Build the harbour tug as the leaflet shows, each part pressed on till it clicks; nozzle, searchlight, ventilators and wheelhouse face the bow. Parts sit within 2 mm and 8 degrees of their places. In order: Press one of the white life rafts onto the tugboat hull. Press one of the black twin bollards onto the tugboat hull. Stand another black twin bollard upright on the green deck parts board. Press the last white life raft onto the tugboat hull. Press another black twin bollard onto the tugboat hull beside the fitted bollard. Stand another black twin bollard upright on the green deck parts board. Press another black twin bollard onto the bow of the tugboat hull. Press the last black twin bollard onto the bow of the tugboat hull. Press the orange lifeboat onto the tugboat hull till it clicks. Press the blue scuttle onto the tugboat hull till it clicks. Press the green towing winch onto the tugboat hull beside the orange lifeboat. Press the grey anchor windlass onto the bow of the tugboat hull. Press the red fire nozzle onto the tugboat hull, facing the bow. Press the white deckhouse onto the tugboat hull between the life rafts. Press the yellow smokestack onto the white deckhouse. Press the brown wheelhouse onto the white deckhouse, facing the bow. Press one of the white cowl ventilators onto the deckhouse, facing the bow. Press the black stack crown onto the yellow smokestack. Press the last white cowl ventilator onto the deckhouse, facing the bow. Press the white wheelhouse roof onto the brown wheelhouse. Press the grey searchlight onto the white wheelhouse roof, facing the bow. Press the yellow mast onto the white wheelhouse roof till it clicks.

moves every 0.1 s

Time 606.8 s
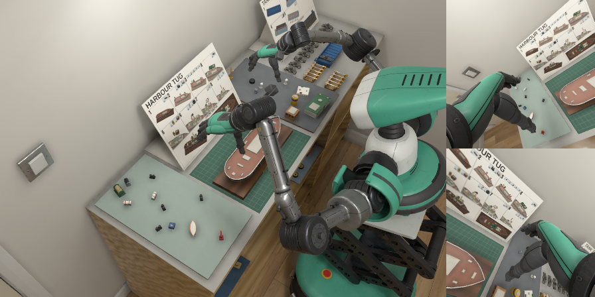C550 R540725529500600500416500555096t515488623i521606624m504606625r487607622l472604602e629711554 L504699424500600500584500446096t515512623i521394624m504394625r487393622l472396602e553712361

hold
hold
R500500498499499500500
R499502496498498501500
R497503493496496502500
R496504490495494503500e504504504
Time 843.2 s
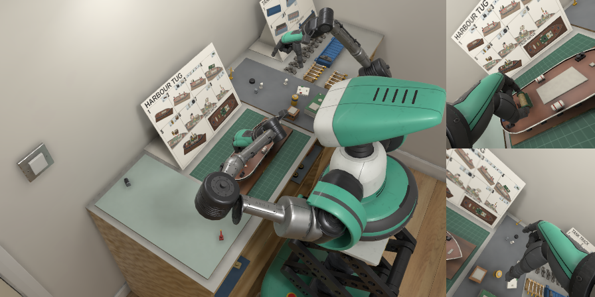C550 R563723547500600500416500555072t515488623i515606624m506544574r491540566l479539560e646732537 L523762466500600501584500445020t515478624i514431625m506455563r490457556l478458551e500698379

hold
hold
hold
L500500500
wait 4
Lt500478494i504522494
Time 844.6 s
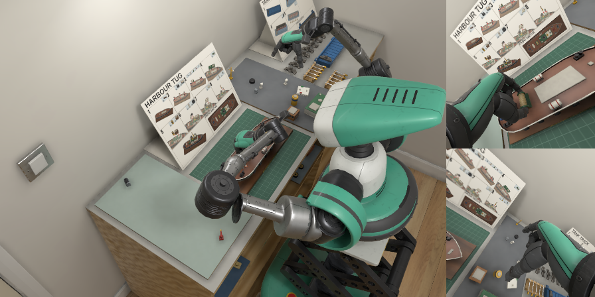C550 R563723547500600500416500555072t515488623i515605624m506544574r491540566l479539560e646732537 L523762466500600501584500446019t512477624i516430625m506455563r490457556l478458551e500698380

hold
hold
hold
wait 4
Lt504478494
hold
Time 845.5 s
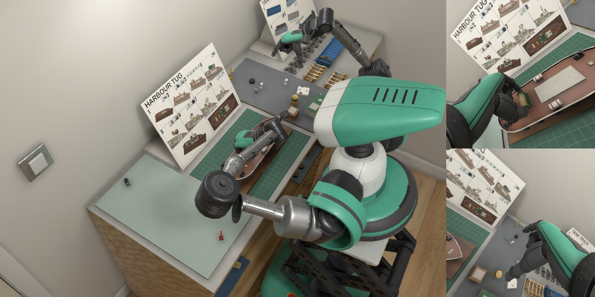C550 R563723547500600500416500555072t515488623i515606624m506544574r491540566l479539560e646732537 L523762466500600501584500446019t513477624i516430625m506455563r490457556l478458551e500698380

hold
hold
hold
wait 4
Lt504478494
hold
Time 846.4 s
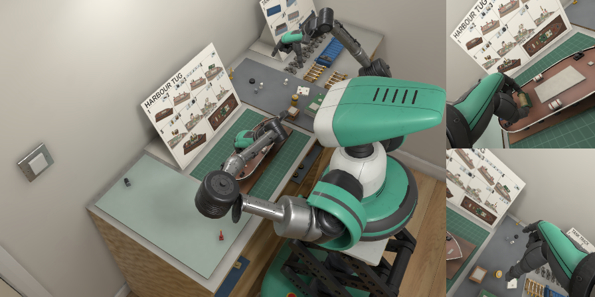C550 R563723547500600500416500555072t515488623i515606624m506544574r491540566l479539560e646732537 L523762466500600501584500446020t515477624i516430625m506455563r490457556l478458551e500698380

hold
hold
hold
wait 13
L499500499500498500500
L499501499501496501500
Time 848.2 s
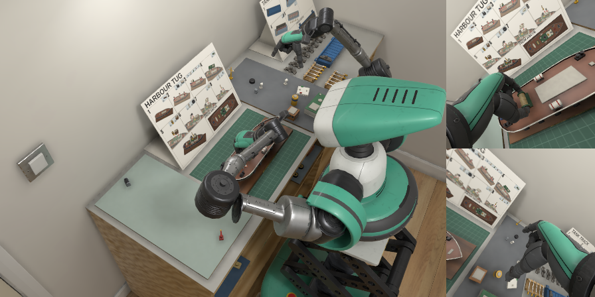C550 R563723547500600500416500555072t515488623i515606624m506544574r491540566l479539560e646732537 L523762466500600501585500447020t516477624i516431625m506455563r490457556l478458551e500698380

L500503499501496501500
L500504500
L500505500
L500505500
L501507499e500499501
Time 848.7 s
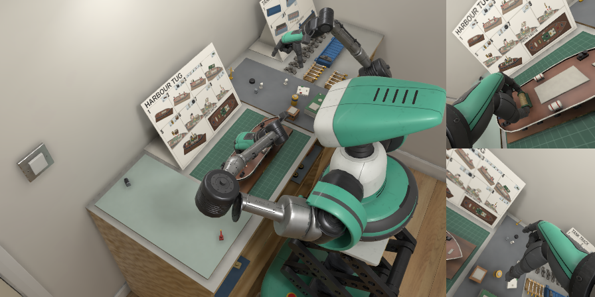C550 R563723547500600500416500555072t515488623i515606624m506544574r491540566l479539560e646732537 L523764466499600502587502450020t515477624i516430625m506455563r490457556l478458551e500699381

L500508499
L501509500
L501511500
L500511500
Lt502478494m500500499
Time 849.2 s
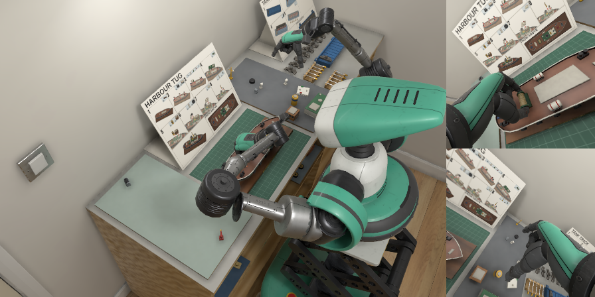C550 R563723547499600500416499555072t515488623i515606624m506544574r491540566l479539560e646731537 L523765466498600503587503450019t515477624i516431625m506455563r490457556l478458551e500699382

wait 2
L501506499t501486498i501514497
L501503499t500498500i500502500
L501501499t500501500i500499500m500500501
L501499499t501502500i501499500
L501497499i501499500
